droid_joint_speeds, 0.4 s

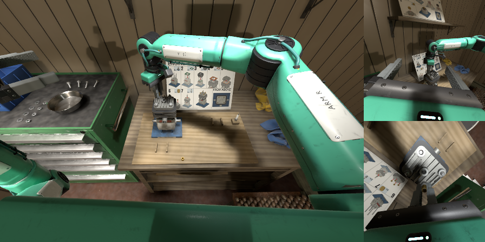R joints 99 -4 -98 66 -78 86 -167, 618 135 244, 0 0 -100, -83 56 0, 12. L joints 26 34 44 140 -89 91 -4, 415 352 481, 79 -61 -7, -61 -78 -10, 110. Torso joints 655. Base. Head 2 50. Camera 131 6 641, 64 2 -77, 4 -100 0

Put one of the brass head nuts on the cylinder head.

[0.05, -0.02, -0.08, -0.01, 0.08, -0.05, 1.85, 1.00, 0.00, 0.00, 0.00, 0.00, 0.00, 0.00, 0.00, 0.00, 0.000, 0.000, 0.000, 0.000, 0.00, 0.00]
